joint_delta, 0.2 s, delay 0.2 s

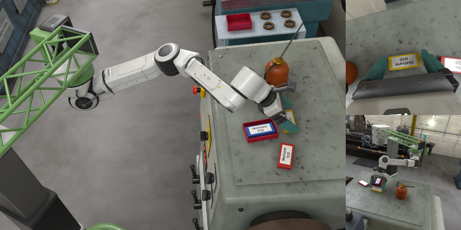R joints 52 108 90 68 108 76 -61, 494 -752 33, 29 -57 -76, -89 -46 0, 94. Torso joints 594. Camera -293 -859 943, 53 39 -75, 48 -87 -11

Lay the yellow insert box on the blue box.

R495494503512507496491500
